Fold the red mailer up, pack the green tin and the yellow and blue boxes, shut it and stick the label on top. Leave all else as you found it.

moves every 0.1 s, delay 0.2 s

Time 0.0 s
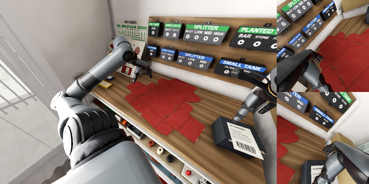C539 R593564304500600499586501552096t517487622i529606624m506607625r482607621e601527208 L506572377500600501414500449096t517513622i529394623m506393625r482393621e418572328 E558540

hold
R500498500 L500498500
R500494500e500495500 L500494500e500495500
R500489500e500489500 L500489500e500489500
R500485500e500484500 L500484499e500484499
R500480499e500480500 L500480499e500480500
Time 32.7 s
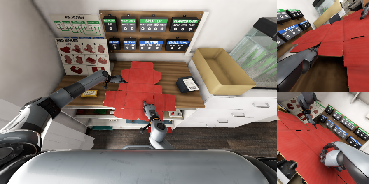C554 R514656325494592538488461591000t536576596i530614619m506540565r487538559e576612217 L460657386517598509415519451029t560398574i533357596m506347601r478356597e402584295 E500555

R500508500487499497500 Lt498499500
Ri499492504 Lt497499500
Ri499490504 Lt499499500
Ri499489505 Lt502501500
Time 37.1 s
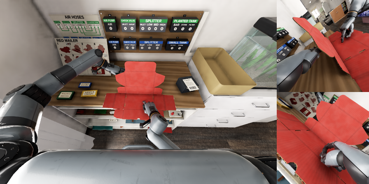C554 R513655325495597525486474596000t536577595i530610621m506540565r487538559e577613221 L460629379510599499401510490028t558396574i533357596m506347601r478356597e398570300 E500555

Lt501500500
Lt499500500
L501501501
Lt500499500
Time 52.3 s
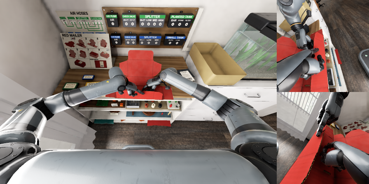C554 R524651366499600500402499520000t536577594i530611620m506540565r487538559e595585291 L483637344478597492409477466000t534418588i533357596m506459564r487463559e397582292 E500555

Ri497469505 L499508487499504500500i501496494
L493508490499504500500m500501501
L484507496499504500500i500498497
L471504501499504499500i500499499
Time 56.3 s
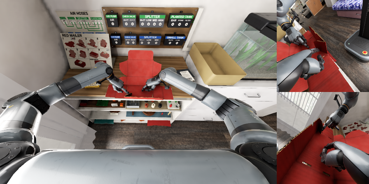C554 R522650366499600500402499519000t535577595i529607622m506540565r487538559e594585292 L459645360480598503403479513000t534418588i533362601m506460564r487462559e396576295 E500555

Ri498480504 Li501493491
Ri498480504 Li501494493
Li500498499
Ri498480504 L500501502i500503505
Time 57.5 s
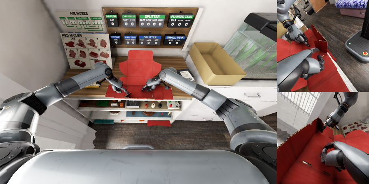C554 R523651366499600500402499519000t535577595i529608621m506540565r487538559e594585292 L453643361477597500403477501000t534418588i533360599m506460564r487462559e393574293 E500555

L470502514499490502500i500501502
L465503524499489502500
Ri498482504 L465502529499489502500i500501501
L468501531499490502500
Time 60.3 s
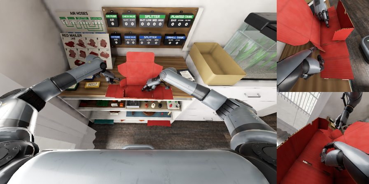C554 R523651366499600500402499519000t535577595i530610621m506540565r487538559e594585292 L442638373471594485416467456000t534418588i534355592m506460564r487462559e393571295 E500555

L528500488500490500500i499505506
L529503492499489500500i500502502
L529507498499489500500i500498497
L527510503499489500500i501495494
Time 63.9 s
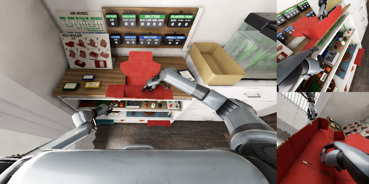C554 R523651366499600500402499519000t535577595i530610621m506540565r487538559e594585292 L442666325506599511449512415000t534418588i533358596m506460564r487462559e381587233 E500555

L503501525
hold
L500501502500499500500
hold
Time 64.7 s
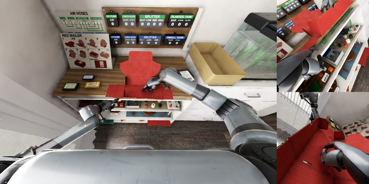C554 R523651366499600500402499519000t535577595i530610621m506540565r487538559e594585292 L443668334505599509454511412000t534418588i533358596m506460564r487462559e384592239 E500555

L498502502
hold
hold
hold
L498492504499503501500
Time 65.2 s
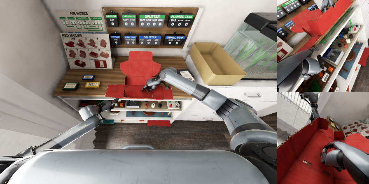C554 R523651366499600500402499519000t535577595i530610621m506540565r487538559e594585292 L443668334505599510454511412000t534418588i533358596m506460564r487462559e384592239 E500555

L496481505497506501500
L496477507496509502500
L497476508496511503500i500500501
L498475510496511502500i500501502
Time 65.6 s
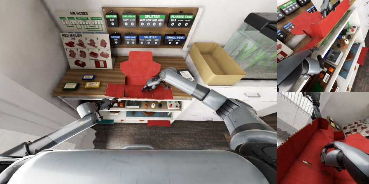C554 R523651366499600500402499519000t535577595i530610621m506540565r487538559e594585292 L442662335503600506447507416000t534418588i533359597m506460564r487462559e378583246 E500555

L498475512496510502500
L499476515496512502500i500497497
L499477516496514502500i501493492
L501478517496516502500i501492490
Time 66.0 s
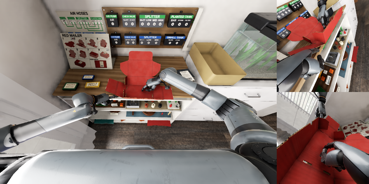C554 R523651366499600500402499519000t535577595i530610621m506540565r487538559e594585292 L441651339499600501433500426000t534418588i533360600m506460564r487462559e373568258 E500555

L503480517497517502500i501496494
L507484517498517502500i501496494
L511488516497517503500i501496494
L515491516497518503500i500498496e510503526
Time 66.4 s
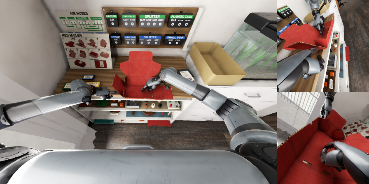C554 R523651366499600500402499519000t535577595i530610621m506540565r487538559e594585292 L441642344495600498417495445000t534418588i534356595m506460564r487462559e374559269 E500555

L517494516498518503500i500501500e512506526
L519498515498517503500i500503504e514508526
L519500513498515503500i499504506
L512502509499510502500i499504506
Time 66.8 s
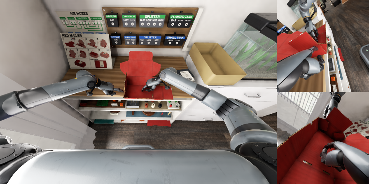C554 R523651366499600500402499519000t535577595i529610621m506540565r487538559e594585292 L448639350489599497406489469000t534418588i533357595m506460564r487462559e379562280 E500555

L505503503i500504505
Li500500501
Ri499484505 L500504501i501496495
Li501493492
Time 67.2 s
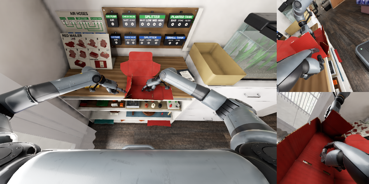C554 R523651366499600500402499519000t535577595i529610621m506540565r487538559e594585292 L451639352488599498403488477000t534418588i533362602m506460564r487462559e381563284 E500555

Li501495494
Li501495494
L499502502i501496494
Ri499485504 L490501502
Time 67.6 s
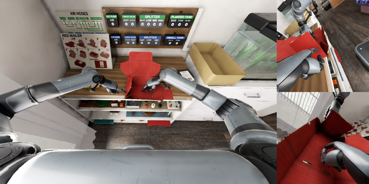C554 R523651366499600500402499519000t535577595i530610621m506540565r487538559e594585292 L451639352488599498403487477000t534418588i533359599m506460564r487462559e381563284 E500555

L480501503i501496493
L474504503i501495493
L474508503i500497496
L478514503i499504506
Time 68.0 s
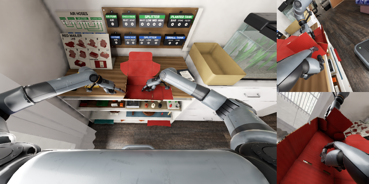C554 R523651366499600500402499519000t535577595i530611621m506540565r487538559e594585292 L444639352487599498403487477000t534418588i534355592m506460564r487462559e379562281 E500555

L483518502i499504506
L491513502i499504506
Li500501501
Ri499484504 Li500499500
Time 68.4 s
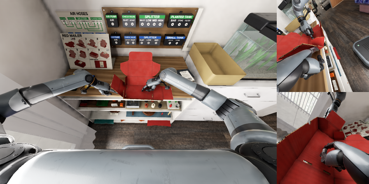C554 R523651366499600500402499519000t535577595i530610621m506540565r487538559e594585292 L436644352487599497404487477000t534418588i533358597m506460564r487462559e379563279 E500555

Li500499499
R504515498 L499501498499499500500
R505498497501500492500 L498496480499495501500i500499498
R506477497504500492500 L498491461499491503500i501495494
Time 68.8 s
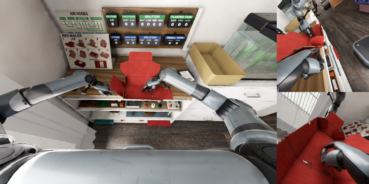C554 R523651365500600500402500519000t535577595i530610621m506540565r487538559e594585291 L436644350487599497404487476000t534418588i533359599m506460564r487462559e378562278 E500555

R505459497506500494500 L502486457499491503500i501495494
R503452497507500498500i501506499 L507481463499491502500
R505463496505500499500i501510498 L513474472499491502500i500500499
R509475498504500499500i501511497e515485494 L520469481498491503500
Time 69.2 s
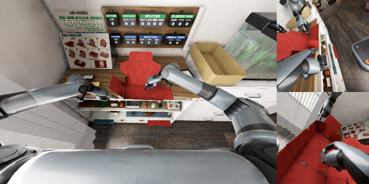C554 R525636364505600508402503519000t535577595i528597624m506540565r487538559e601579289 L437638335484599494408483464000t534418588i534355594m506460564r487462559e372551267 E500555

R519489496504500500500i501508497 L522472492498493503500i500502502
R530500492505500501500 L522479502498497503500
R539507488506500501500 L527486515498503504500e509516529
R543511486506499501500 L532490528498507505500e517525544
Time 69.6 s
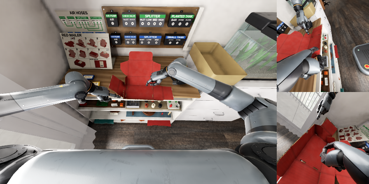C554 R533629362505599515402502520000t535577595i529609621m506540565r487538559e609574282 L445626329480598490413478456000t534418588i533357595m506460564r487462559e372547266 E500555

R545514486506499501500 L534493535498509505500e525530549
R545514487506500501500 L535494537498509506500e531525550
R541513486505500500500 L536494537498509506500
R535513483505500500500 L535495536498509505500
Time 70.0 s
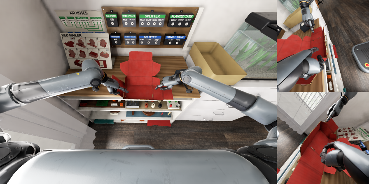C554 R553634356504597525402499519000t535577595i529610621m506540565r487538559e618568266 L460623343471595490411470467000t534418588i533357596m506460564r487462559e382559286 E500555

R524514478505500501500 L530500531499509504500
R513516473505500501500 L523508524500507503500
R506519466505500500500 L518521519500505501500
R502520462505500500500 L515532516500504500500
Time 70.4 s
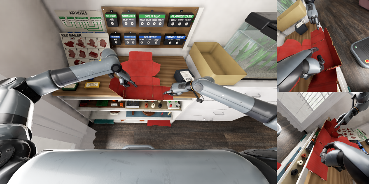C554 R564641344503594533402496519000t535577595i529610621m506540565r487538559e622562255 L474624358463593491409462480000t534418588i533357596m506460564r487462559e399563303 E500555

R496518470504500501500 L513538515501504500500
R489515483 L511539513501504500500
R476515493501499500500 L507532509
R467514499 L502523504
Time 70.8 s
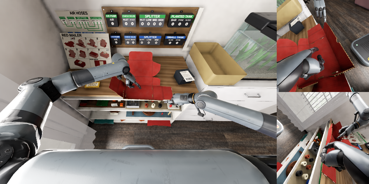C554 R561649334502592538402495519000t535577595i529610621m506540565r487538559e624561247 L479640364462592493409462486000t534418588i533357596m506460564r487462559e410570307 E500555

R476509500 L498518501
L496516499
R499500499 L495515499501501500500
L494514498i500501501
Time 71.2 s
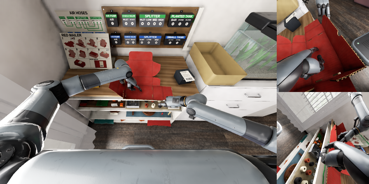C554 R553652334502592538402495518000t535577595i529610621m506540565r487538559e622571247 L479647365463593493408462486000t534418588i533356595m506460564r487462559e413574307 E500555

L495513498i499504505
Li499508510
Li499508510
Li499510512
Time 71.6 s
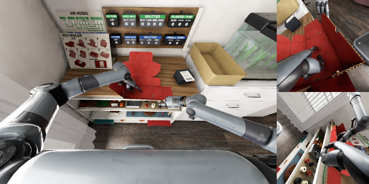C554 R553652334502592539402495518000t535577595i529610621m506540565r487538559e622571247 L478649365467594495407467486000t534418588i534354592m506460564r487462559e411575306 E500555

Li499511512
hold
R503498506 Li499511512
R508494513501500500500 Li499511512
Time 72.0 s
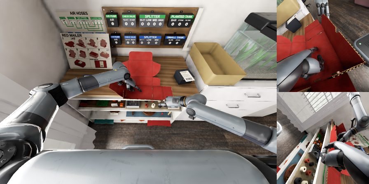C554 R553652334502592539402495518000t535577595i529610621m506540565r487538559e621571247 L479648366468595495407467486000t534418588i534356594m506460564r487462559e411575306 E500555

R509491518501501500500
R506490520 Li499510511
R501488521500501501500 Li499509509
R496488521 Li499507507
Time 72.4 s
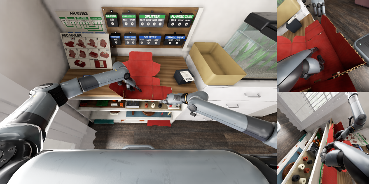C554 R556648341502592540402494519000t535577595i529610621m506540565r487538559e622569251 L479648366468595495406468486000t534418588i533356596m506460564r487462559e411575306 E500555

R491489520500502500500 Li499505505
R485490518i500501500 Li499507507
R482492517500499500500 Li499509510
R479493515500495498500i500503499 Li499510511
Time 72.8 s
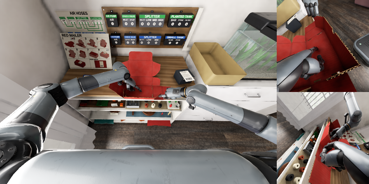C554 R551643349503592540402494520000t535577595i529608621m506540565r487538559e620572256 L479648366468595495407467486000t534418588i534355593m506460564r487462559e411575306 E500555

R476495512500492497500 Li499509510
R475497509500490496500 Li499510511
R475500505500490496500
R476503500500491496500i500503499
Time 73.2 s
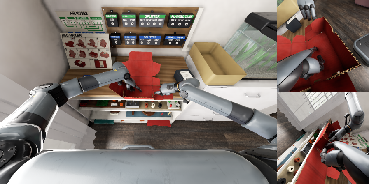C554 R542641354502592540400498510000t535577595i529609621m506540565r487538559e616576265 L479648366468595495407467486000t534418588i534356594m506460564r487462559e411575306 E500555

R478506495499492497500 Li499511512
R482509490499495498500
R488508490500498499500
R495504495 Li499510510
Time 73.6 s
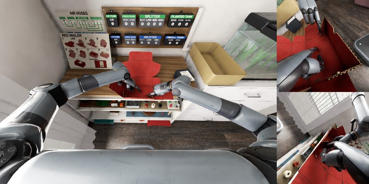C554 R533643352502592540400503498000t535577595i530611621m506540565r487538559e612580270 L479648366468595495406468486000t534418588i533356595m506460564r487462559e411575306 E500555

Li499508509
Li499507508
Li499508508
R500501501 Li499506506
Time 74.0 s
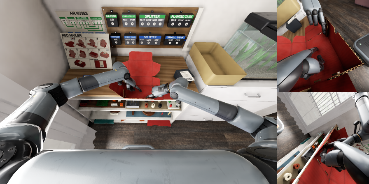C554 R531644350502592540400503498000t535577595i530611620m506540565r487538559e612581269 L479648366468595495406468486000t534418588i534356595m506460564r487462559e411575306 E500555

Ri500500499 Li499505506
Li499509509
R504499504498502501500 Li499511512
R510496509496505502500i500499500
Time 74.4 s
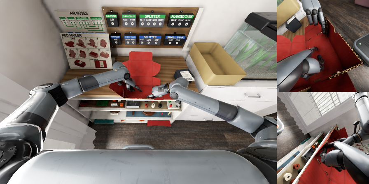C554 R531644350502592540400503498000t535577595i530611620m506540565r487538559e612581269 L478648365468595495407467486000t534418588i534355593m506460564r487462559e411575306 E500555

R517494511494508504500i500501500 Li499510511
R521495509493509504500i500501500 Li499511511
R522498506494509504500i500500501 Li499511511
R522500503495509504500
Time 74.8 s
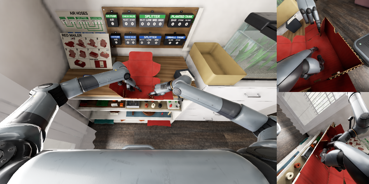C554 R538642353502595532400499509000t535577595i530611620m506540565r487538559e614578269 L479648366468595495406468486000t534418588i534356594m506460564r487462559e411575306 E500555

R524503507494508503500 Li499509510
R529508516494508503500i500499500 Li499508509
R532509525494509504500 Li499507509
R534508527493509504500 Li499508510
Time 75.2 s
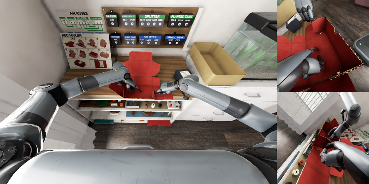C554 R549643356500597525403495522000t535577595i530610621m506540565r487538559e615575267 L479648366468595495407467486000t534418588i534356595m506460564r487462559e411575306 E500555

R533505529494509504500 Li499510511
R530504528494509504500 Li499505506
R524504529494508503500 Li500502502
R514506532495508503500 Li500501500
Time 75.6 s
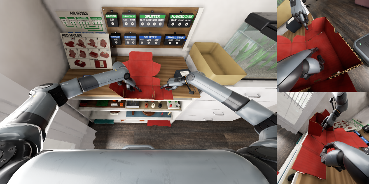C554 R565646369496599514408491537000t535577595i530610620m506540565r487538559e612577272 L478648366468595495407467486000t534418588i534355594m506460564r487462559e410575306 E500555

R506509535495508503500 Li500501501
R502511537495508503500 Li499505506
R496509532496507502500 Li499510512
R490507521497505501500
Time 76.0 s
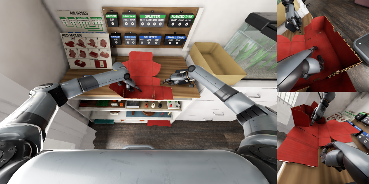C554 R567649381492599508413489547000t535577595i530610620m506540565r487538559e603581285 L478649365467594495407467486000t534418588i534352590m506460564r487462559e411575306 E500555

R480506510 Li499511512
R466507504500501500500 Li499511512
R468506501
R483503500e499500501 Li499509510
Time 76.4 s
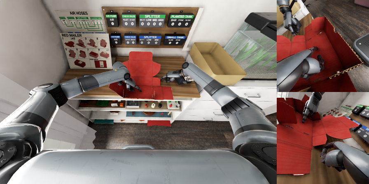C554 R558651387491599505415490552000t535577595i530610620m506540565r487538559e596583291 L479648366468595495407467486000t534418588i534355594m506460564r487462559e411575306 E500555

R496502500 Li499508509
R500501501 Li499507508
hold
Li499506508
